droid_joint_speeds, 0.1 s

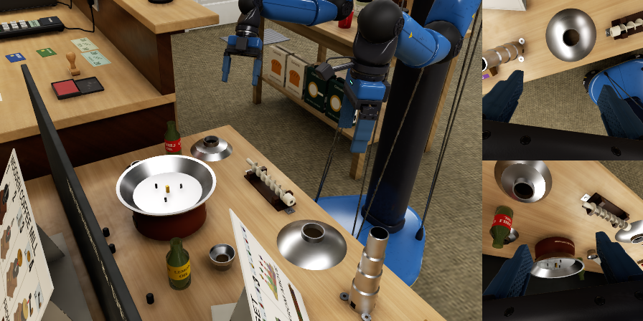R joints 9 -5 108 23 -82 -47, 491 -197 234, 41 32 -86, -63 78 0, 80. L joints 10 22 95 1 -112 137, 564 295 316, 10 0 -100, -55 -83 -5, 94. Torso joints 845. Base. Camera 1188 777 769, -48 -67 -57, -81 58 1

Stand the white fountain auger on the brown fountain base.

[-0.18, 0.18, -0.15, 0.35, -0.55, -1.02, 0.40, 0.00, 0.00, 0.00, 0.00, 0.00, 0.00, 0.00, 0.000, 0.000, 0.000, 0.00]
